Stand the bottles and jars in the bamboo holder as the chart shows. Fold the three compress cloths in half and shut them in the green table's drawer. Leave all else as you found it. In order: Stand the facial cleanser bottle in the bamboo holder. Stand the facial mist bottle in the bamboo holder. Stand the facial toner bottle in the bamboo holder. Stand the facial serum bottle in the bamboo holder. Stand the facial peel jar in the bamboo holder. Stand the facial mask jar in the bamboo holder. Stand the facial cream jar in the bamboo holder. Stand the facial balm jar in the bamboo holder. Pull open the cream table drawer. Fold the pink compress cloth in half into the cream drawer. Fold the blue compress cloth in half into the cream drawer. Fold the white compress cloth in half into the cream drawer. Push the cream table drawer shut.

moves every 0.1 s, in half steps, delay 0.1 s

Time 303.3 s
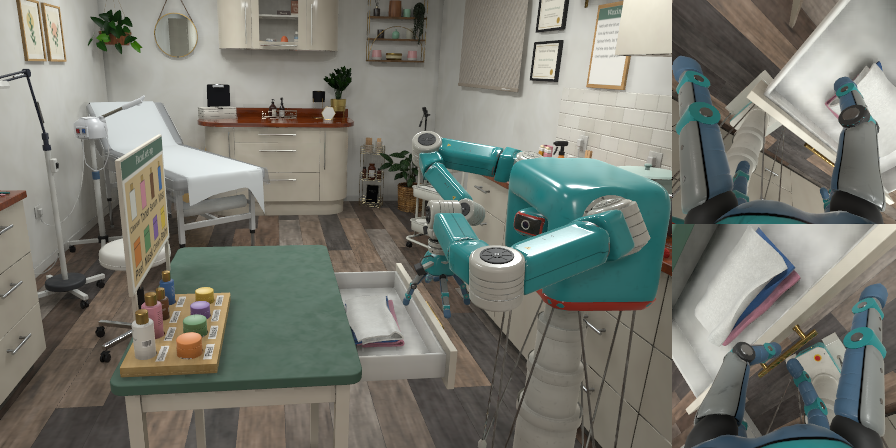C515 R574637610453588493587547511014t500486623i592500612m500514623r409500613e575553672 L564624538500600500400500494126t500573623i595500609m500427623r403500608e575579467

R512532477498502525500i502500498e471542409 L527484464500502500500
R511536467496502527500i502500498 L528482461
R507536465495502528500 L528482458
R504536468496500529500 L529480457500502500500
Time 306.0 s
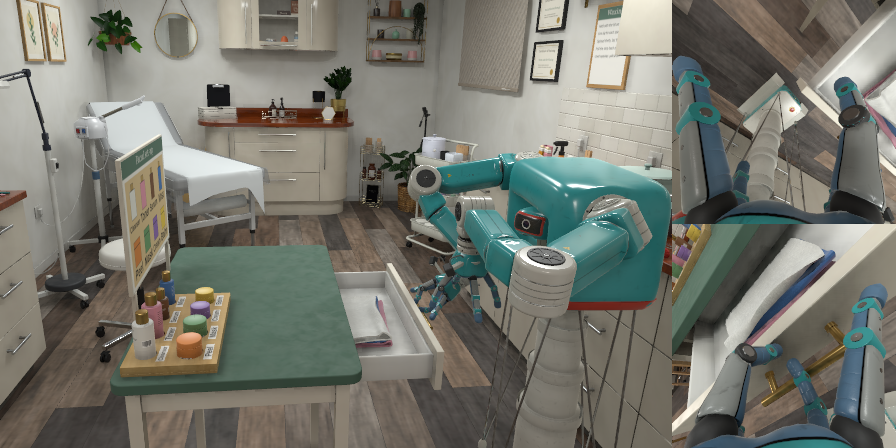C515 R561654596417555490554584507012t500488623i592500612m500514623r404500609e569574638 L576617520500600500400500496126t500573623i595500609m500427623r403500608e587572448

R455498493500500506500t500494502
R452498493500500506500t500493502
R451496494500500506500
R452496493500500506500
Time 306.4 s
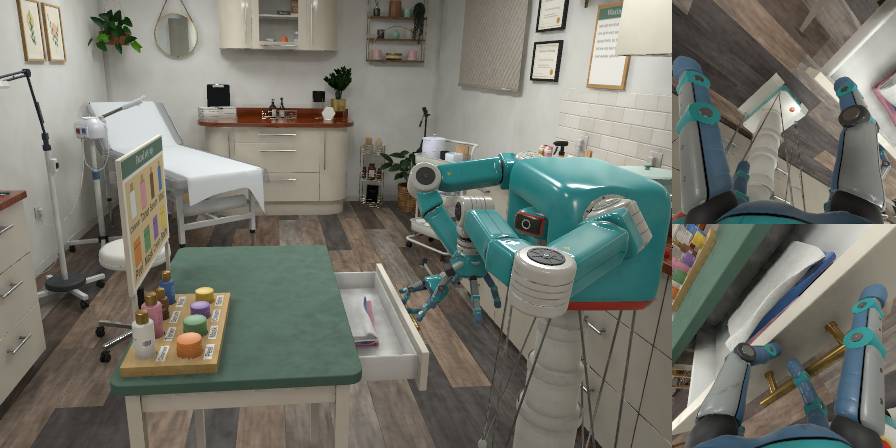C515 R553654595415552490552585507013t500487623i592500612m500514623r404500609e568572638 L576617520500600500400500496126t500573623i595500609m500427623r403500608e587572448

R454496495498500504500t500493502e499488498
R454498495498500504500
R454496495
R454496495500500503500
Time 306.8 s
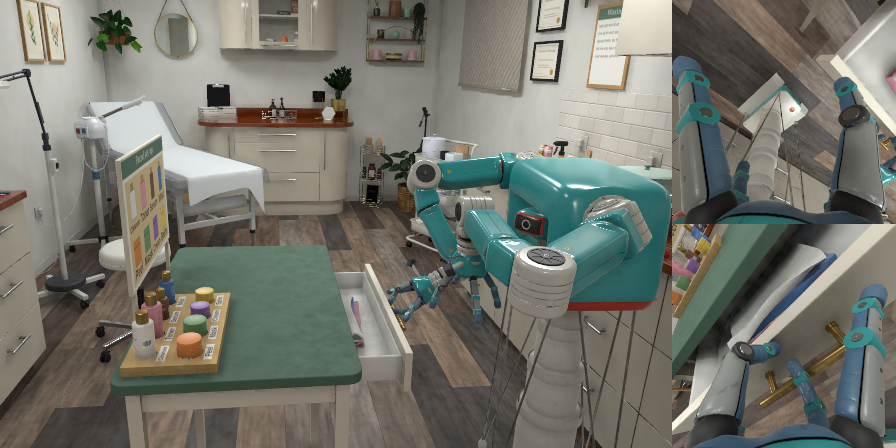C515 R542654594414550489549587506015t500486623i592500612m500514623r404500609e568570639 L576617520500600500400500496126t500573623i595500609m500427623r403500608e587572448

R454496495500500506500t500495503
R455496493
R455498493500500503500
R458496493
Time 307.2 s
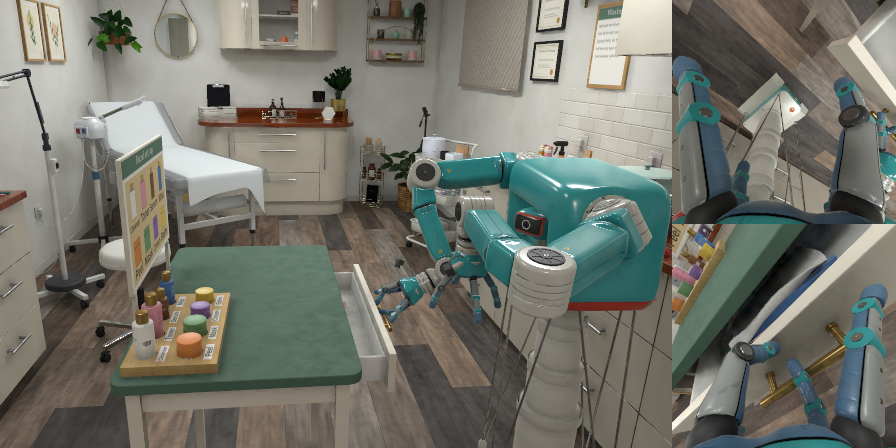C515 R534654593413548489547588506015t500485624i592500612m500514623r404500609e568570639 L576617520500600500400500496126t500573623i595500609m500427623r403500608e587572448

R461498494
R462496495
R464498494t500496501
R465498495t500497501
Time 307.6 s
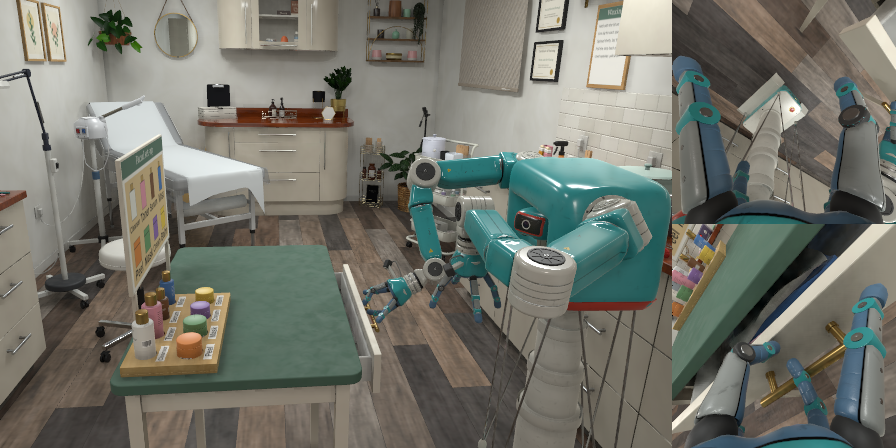C515 R525654592412547489547588506015t500485624i592500612m500514623r404500609e568569639 L576617520500600500400500496126t500573623i595500609m500427623r403500608e587572448

R468498496
R472496495e500498494
R475496495e500498487
R479498497t500497501
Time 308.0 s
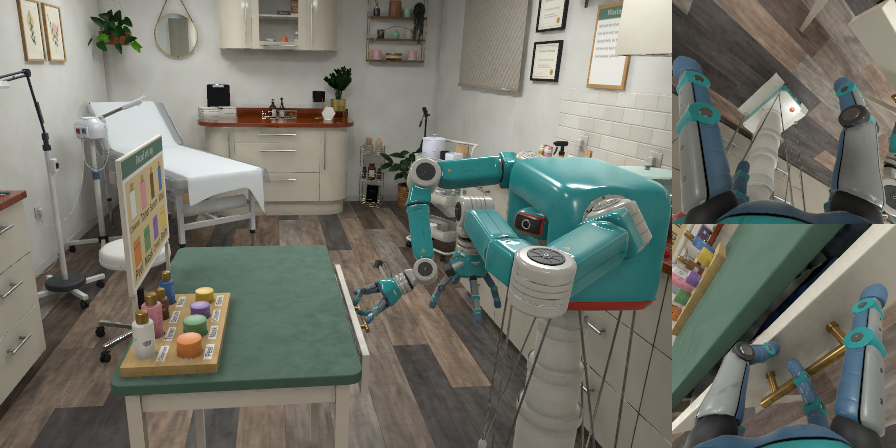C515 R518654591412547489547588506015t500486623i592500612m500514623r404500609e568569638 L576617520500600500400500496126t500573623i595500609m500427623r403500608e587572448

R482498497t500497501
R486498499t500498501
R489498499
hold
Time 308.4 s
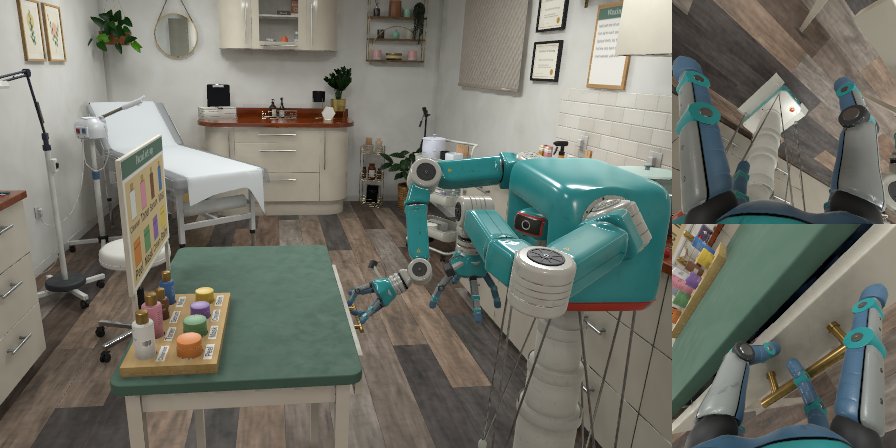C515 R515654591412547489547588506015t500485623i592500612m500514623r404500609e568569637 L576617520500600500400500496126t500573623i595500609m500427623r403500608e587572449

R497498500t500498501
hold
hold
hold
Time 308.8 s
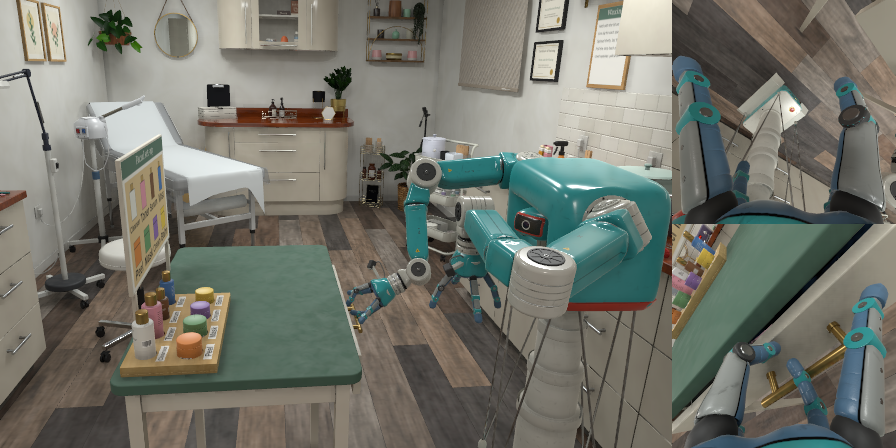C515 R515654591412547489547588506015t500486623i592500612m500514623r404500609e568569637 L576617520500600500400500496126t500573623i595500609m500427623r403500608e587572448

R497498500
R494498500t500499501
R492498499
R489498499
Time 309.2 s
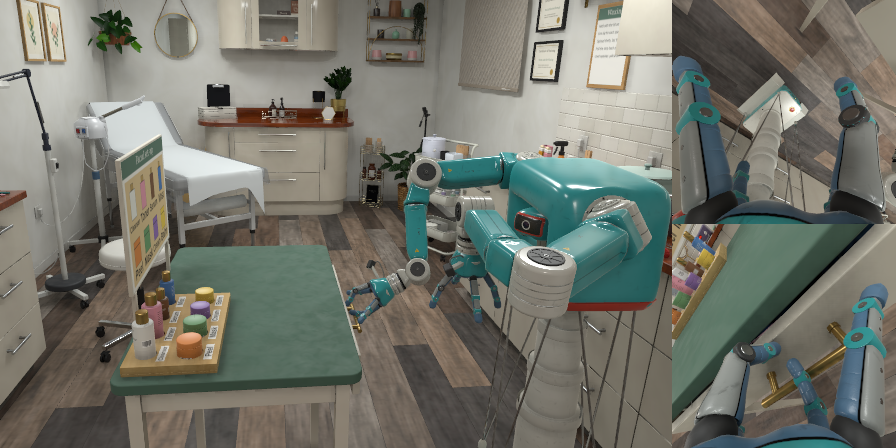C515 R514654591412547489546588506014t500486623i592500612m500514623r404500609e568569637 L576617520500600500400500496126t500573623i595500609m500427623r403500608e587572448

R489500499
R489500499t500497501
R492500499
R492498499i502500498
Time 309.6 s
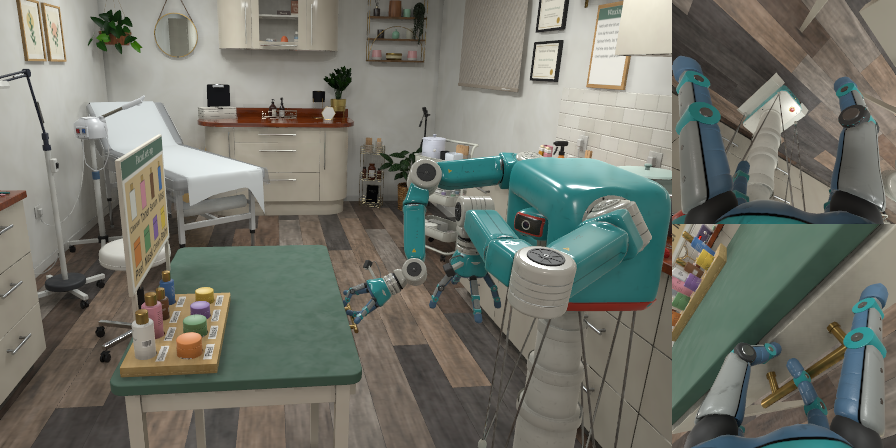C515 R511654590412547489547588506014t500486623i592500612m500514623r404500609e568570637 L576617520500600500400500496126t500573623i595500609m500427623r403500608e587572448

R493498498t500499500
R496496498t500501500e501508507
R496498498t500502499i502500498e501514510
R494498500e501514510
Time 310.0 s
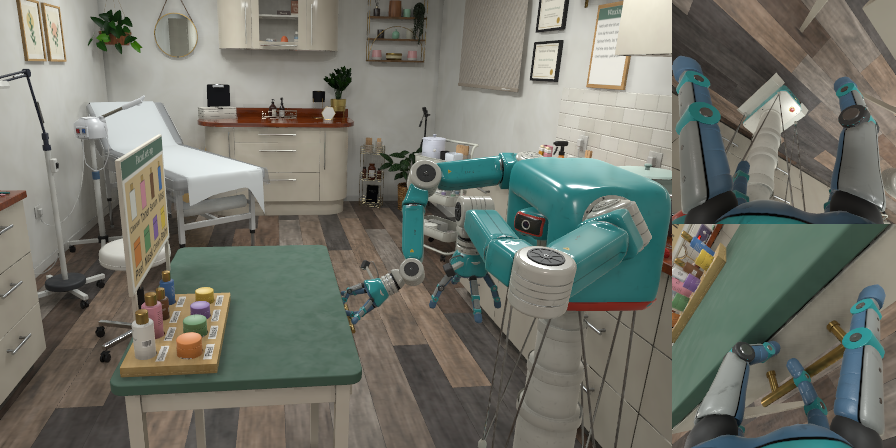C515 R510654590412547489547588506014t500486623i591500613m500514623r404500609e568571638 L576617520500600500400500496126t500573623i595500609m500427623r403500608e587572448

R493496501e501510510
R492496499e501506504
R492498499e500504497
R492498499t500496502
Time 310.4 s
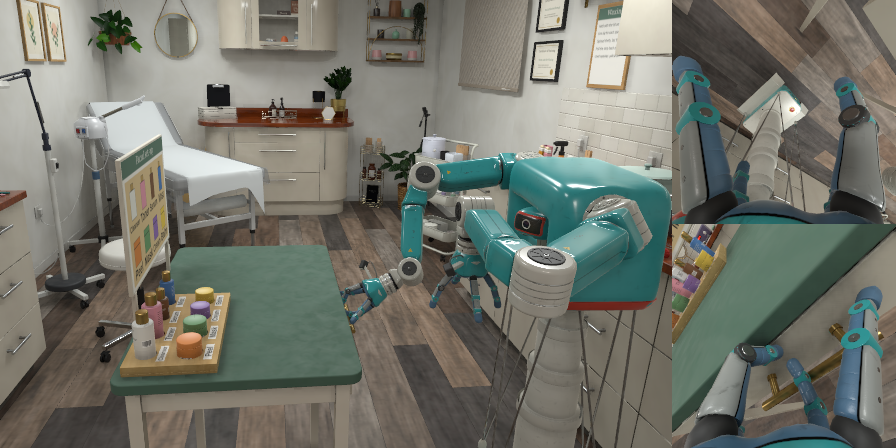C515 R509654590412547489547588506010t500490621i590500614m500514623r404500609e568572639 L576617520500600500400500496126t500573623i595500609m500427623r403500608e587572448

R489498499t500495503
R489498499t500493504
R489498499t500491505
Rt500489506
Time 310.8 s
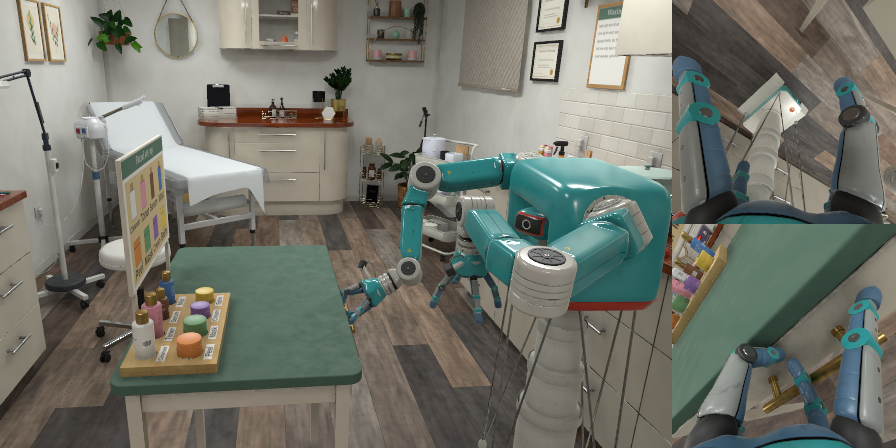C515 R508654590412547489547588506007t500493619i590500614m500514623r404500609e568572639 L576617520500600500400500496126t500573623i595500609m500427623r403500608e587572448

Rt500487507
Rt500486507
R500498500t500484507
Rt500483507
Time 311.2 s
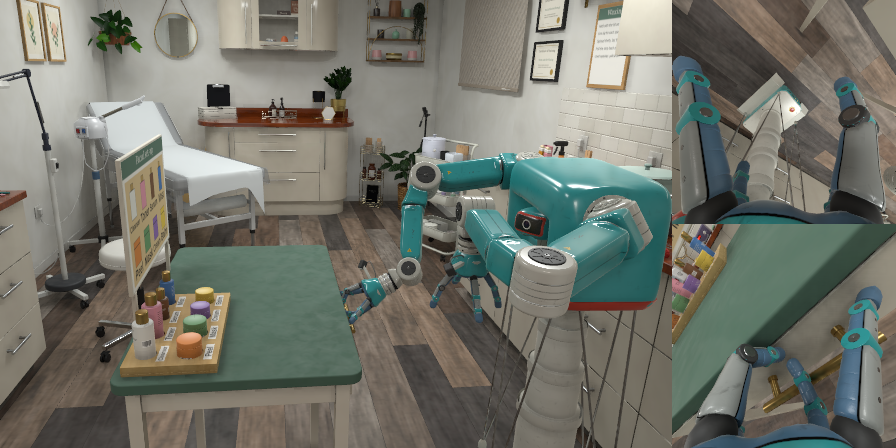C515 R508654590413547489547588506008t500492620i590500614m500514623r404500609e568572639 L576617520500600500400500496126t500573623i595500609m500427623r403500608e587572448

R494496500t500484507
Rt500484506
Rt500483506m500501500
hold
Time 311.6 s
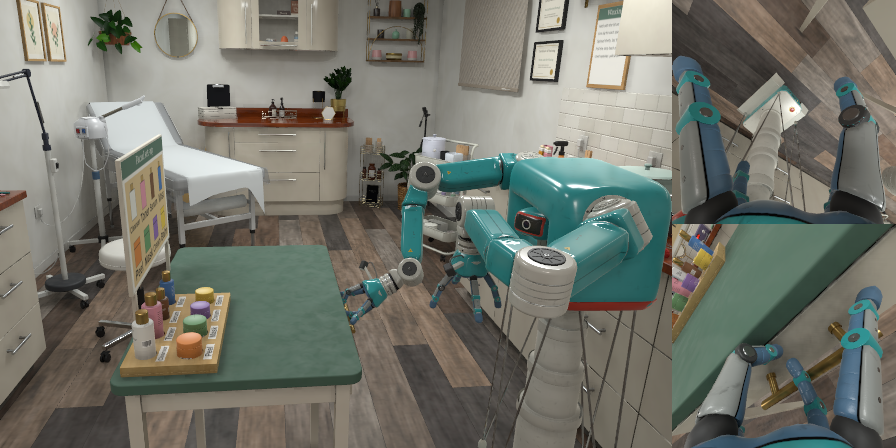C515 R509654590413548489547588506010t500489622i590500614m500513623r404500609e568572639 L576617520500600500400500496126t500573623i595500609m500427623r403500608e587572448

R492494499t500483506
R497492500t500482506
R504488502m500502501
R517484504t500483505
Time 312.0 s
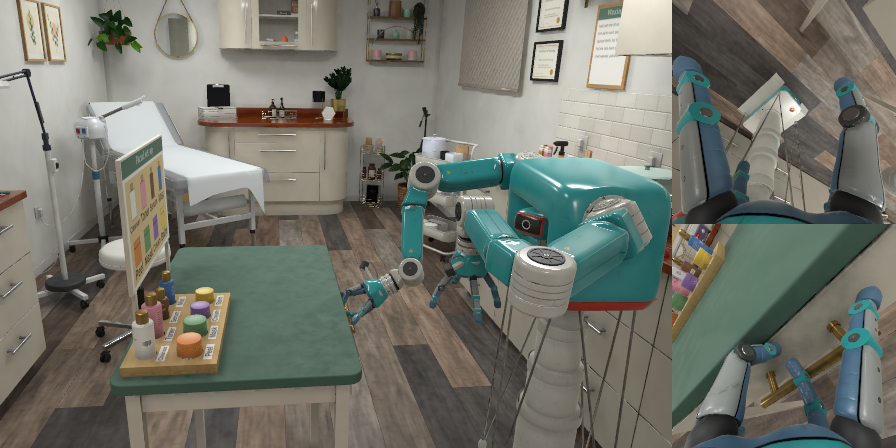C515 R510654590413548489547588506014t500486624i590500614m500513623r404500609e568572639 L576617520500600500400500496126t500573623i595500609m500427623r403500608e587572448

R528482505
R541480505t500492502
R552478506t500498500
R560476507t500511497
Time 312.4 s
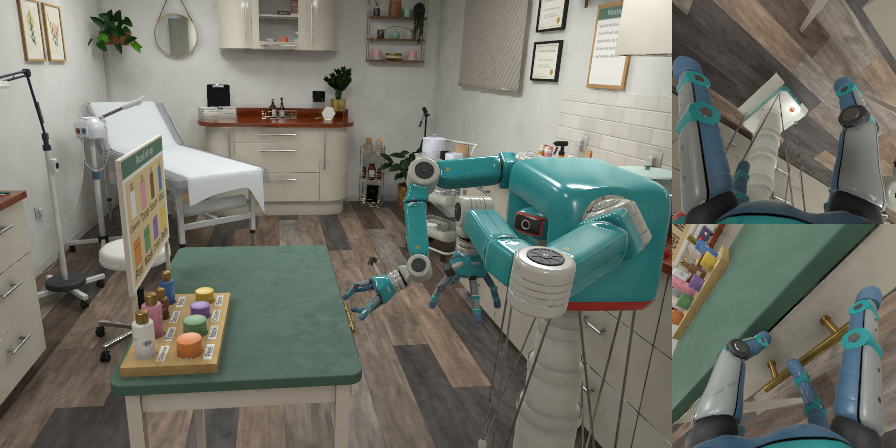C515 R516651591412547489547588506029t500472628i590500614m500514624r404500609e568570641 L576617520500600500400500496126t500573623i595500609m500427623r403500608e587572448

R559476508t500513496
R541484505t500512496
R517492501
hold
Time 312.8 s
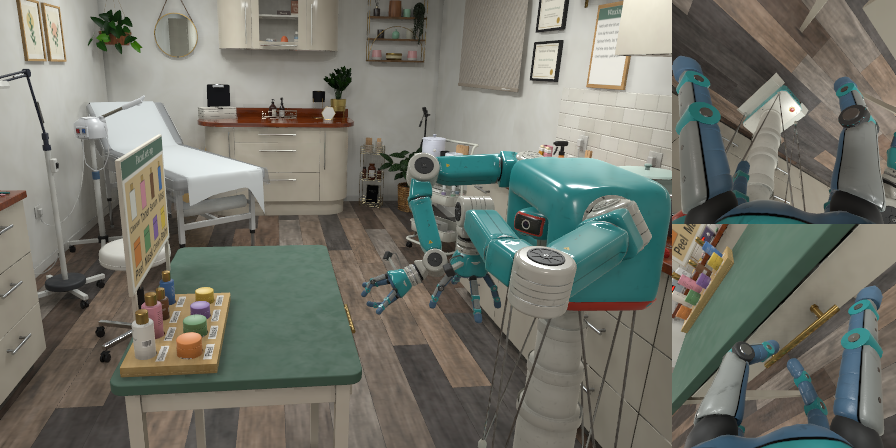C515 R526648592412547489547588506016t500485624i590500614m500514624r404500609e568566643 L576617520500600500400500496126t500573623i595500609m500427623r403500608e587572448

hold
R507496502t500497500m500503500
R515494506500500497500t500489500m500511500
R526488509501500492500t500481500m500519500
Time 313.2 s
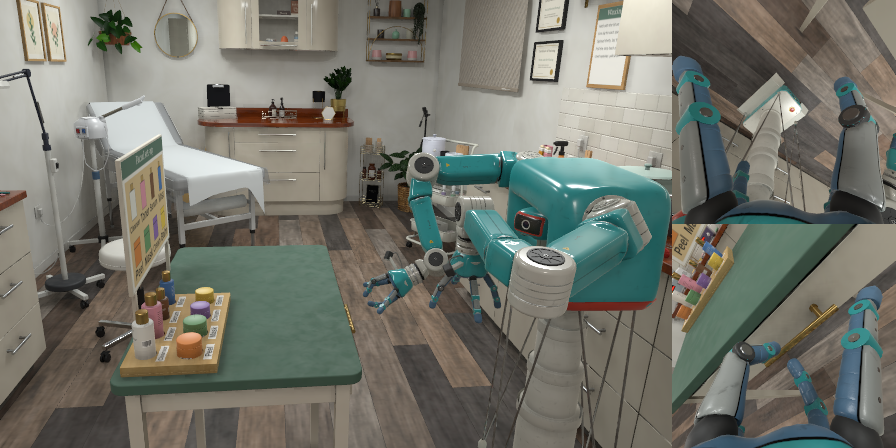C515 R527647592413547489547588506017t500485623i590500614m500515624r404500609e568566644 L576617520500600500400500496126t500573623i595500609m500427623r403500608e587572448

R536484512501500489500t500476500m500526500e500470506
R546480514503500487500t500473500m500529500e501468510
R552478519503500485500t500472499m500530499e503470519
R555476522503500482500t500471499m500530499e504466520
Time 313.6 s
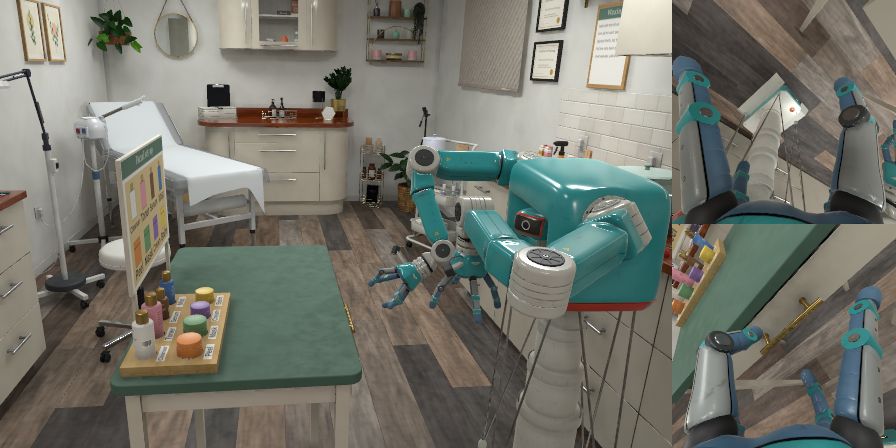C515 R535644595417555490554584507072t500457624i590500614m500542624r404500609e568561646 L576617520500600500400500496126t500573623i595500609m500427623r403500608e587572449

R555476522503500482500t500475500m500526499e503464519
R552474522503500479500t500485500
R546470524503500479500
R542468528503502479500t500498500
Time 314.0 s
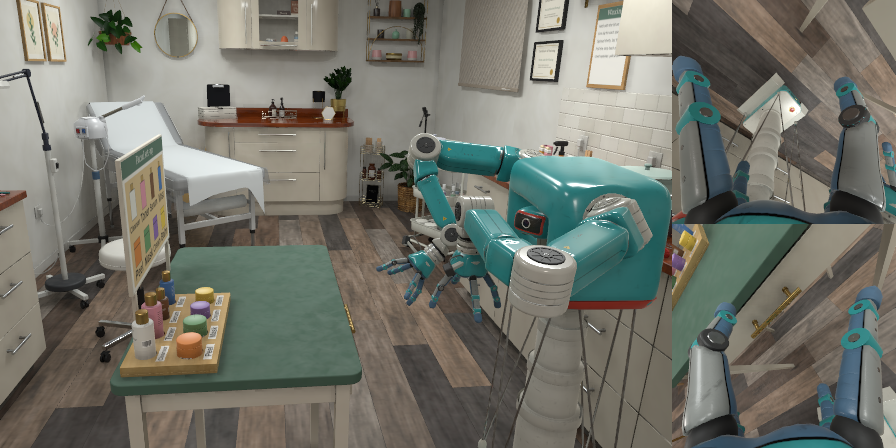C515 R548639601427568491568573508126t500429624i590500614m500572623r404500609e569550652 L576617520500600500400500496126t500573623i595500609m500427623r403500608e587572448

R534462529504500476500
R531460531505500475500
R530458532505500475500
R530458532502500475500
